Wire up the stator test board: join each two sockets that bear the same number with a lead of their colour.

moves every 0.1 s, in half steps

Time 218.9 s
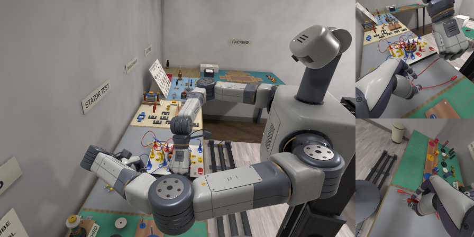C529 R515650400518598511472516405000t516534624i516556625m507544565r491541558l478541552e541588494 L473648393549586487475500403009t516470624i515436625m507457574r490459566l479461560e502595326

R463452594527524551500t502516495i502485494r499501499
R465474606526524554500t502516494i503483493
R470488611528524553500m500501499r500502499
R476494611526522554500i503484493
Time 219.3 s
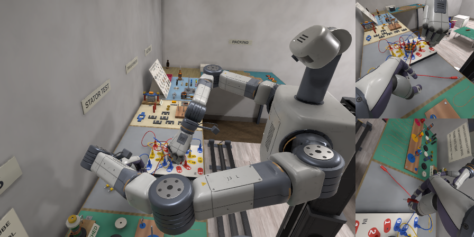C529 R507643420486595528451518414000t516535624i516556625m507545563r490542556l478542551e549577505 L474648393549586487475500403009t516470624i515436625m507457574r490459566l479461560e502595326

R482508608528522553500
R489536602528522553500
R499570582528522553500e518570519 Le500498500
R510598555528522553500e496600491
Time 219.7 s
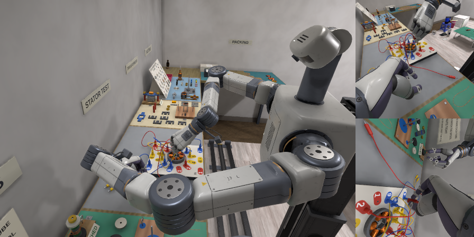C529 R504646439463581545436512424001t516535624i516556625m507546563r490543556l478542551e557583513 L474648393548587487475500403009t516470624i515436625m507457574r490459566l479461560e502595326

R520608526524520548500e481614469
R527600511518516539500e483612459
R528580506514510526500
R524556505507506515500
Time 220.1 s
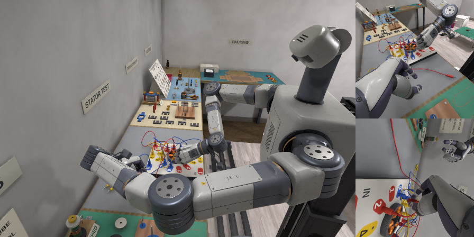C529 R508666445448559561424501435001t516535624i516556625m507546563r490543556l478542551e555603508 L473648393548586487475500403009t516470624i515436625m507457574r490459566l479461560e502595326

R517536505503502505500t503512496i502490496
R507516503t502507498i501494498
hold
hold
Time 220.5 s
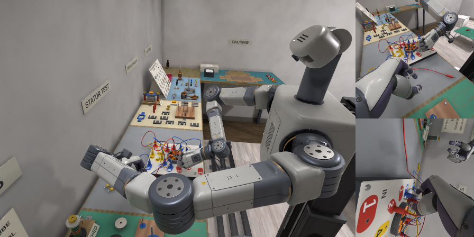C529 R510671446447557563424500435001t517535624i516557625m507546563r490543556l478542551e555607507 L474648393548587487475500403009t516470624i515436625m507457574r490459566l479461560e502595326

Rm500499501
R500500500
R498504500498500500500
R496508499494500501500
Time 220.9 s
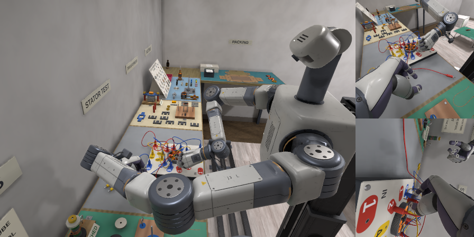C529 R510671446447557563424500435001t517535624i516557625m507545564r490543556l478542551e555607507 L474648393548587487475500403009t516470624i515436625m507457574r490459566l479461560e502595326

R496512499
R498512500
R500512500498500498500
R502508500
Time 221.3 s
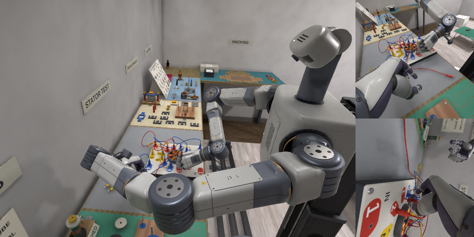C529 R509673445447559561424498435001t517535624i516557625m507545564r490543556l478542551e556608507 L474648393548587487475500403009t516470624i515436625m507457574r490459566l479461560e502595326

R502506500
R500506500
R500506502
R500508502t501508498i501491497
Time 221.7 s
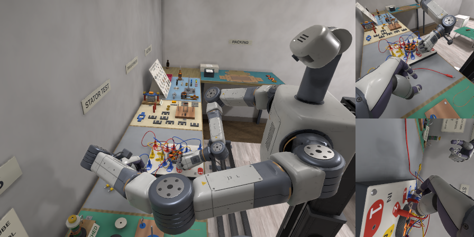C529 R509674445447559561424498436001t516535624i516557625m507545564r490543556l478542551e556609507 L474648393548587487475500403009t516470624i515436625m507457574r490459566l479461560e502595326

R500508502t502510497i502490496
R500508502t502511497i502488496m500500499
R500508502t502513496i502487495
R500510502t503514496i503486495e495498497
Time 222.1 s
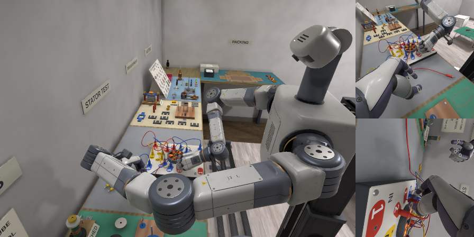C529 R509674445447559560424497435001t516535624i516557625m507545563r490543556l478542551e557609507 L474648393548587487475500403009t516470624i515436625m507457574r490459566l479461560e502595326

Rt501507498i501493498
R498506502t500499500i500500499m500500501
Rt500497500i499502500
hold
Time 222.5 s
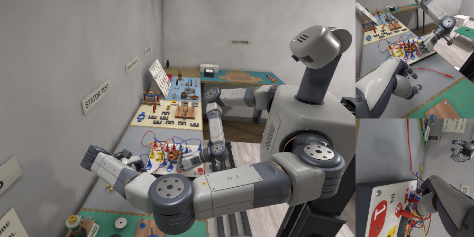C529 R509675445447559561424498435002t515534624i516558625m507545563r490543556l478542551e556609507 L474648393548587487475500403009t516470624i515436625m507457574r490459566l479461560e502595326

Ri500501500
hold
R498494502497500495500
R495484507491500488500
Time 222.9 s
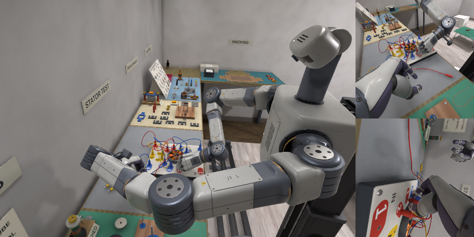C529 R509676446448560560424498436004t516533624i516559625m507545564r490543556l478542551e556609507 L473648393548587487475500403009t516470624i515436625m507457574r490459566l479461560e502595326

R493480508491500488500
hold
hold
hold
